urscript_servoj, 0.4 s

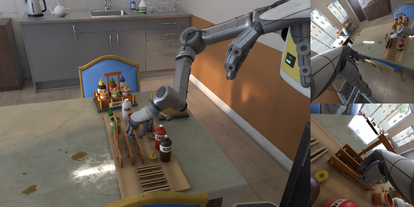R joints 60 40 -98 92 15 -57 89, 683 -148 82, 10 -20 -98, 98 19 6, 16, tips 16 34 135, 25 67 135, 7 66 135, -11 44 71. L joints 21 86 27 130 103 -93 25, 453 401 589, 0 0 -100, -91 42 0, 104, tips 9 10 133, 25 -112 135, 7 -113 135, -11 -113 131. Torso joints 835. Base. Camera 694 829 763, -8 -88 -47, -100 8 1
servoj([1.0545, 0.7024, -1.7191, 1.6001, 0.2533, -0.9956, 1.5454]) # right
rq_move(216) # right
set_thumb([0.016, 0.034, 0.135]) # right
set_index([0.025, 0.067, 0.135]) # right
set_middle([0.007, 0.066, 0.135]) # right
set_ring([-0.011, 0.044, 0.071]) # right
servoj([0.3641, 1.5033, 0.4670, 2.2661, 1.8063, -1.6229, 0.4440]) # left
rq_move(0) # left
set_thumb([0.009, 0.010, 0.133]) # left
set_index([0.025, -0.112, 0.135]) # left
set_middle([0.007, -0.113, 0.135]) # left
set_ring([-0.011, -0.113, 0.131]) # left
set_torso([0.835])
set_base([0.000, 0.000, 0.0000])

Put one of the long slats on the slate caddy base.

servoj([1.0333, 0.6874, -1.7183, 1.5660, 0.2343, -0.9782, 1.5490]) # right
set_index([0.026, 0.067, 0.135]) # right
